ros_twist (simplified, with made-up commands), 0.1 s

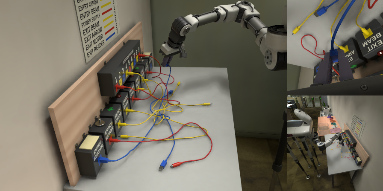R 719 -144 175, 38 -28 -88, 60 80 0, 13. Base. Camera 516 1052 643, 24 -85 -47, -97 -23 -8

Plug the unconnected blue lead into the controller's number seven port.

twist: {linear: {x: 0.121, y: 0.101, z: 0.093}, angular: {x: -0.06, y: -0.10, z: 1.23}}
gripper: {position: 0.000}
cmd_vel: {linear: {x: 0.000, y: 0.000}, angular: {z: 0.00}}
